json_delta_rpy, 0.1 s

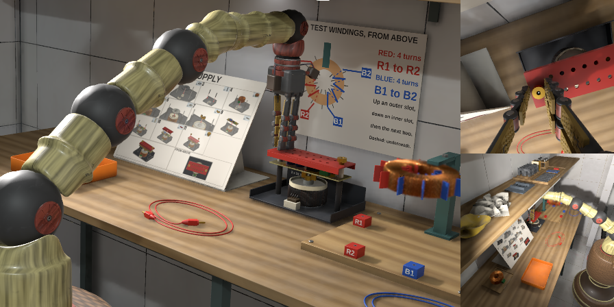R 836 56 146, -1 -1 -100, -29 -96 1, 26. Base. Camera -682 -997 585, 76 60 -25, 63 -77 6

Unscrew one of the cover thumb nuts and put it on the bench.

{"arm": {"grip": 0.22}}
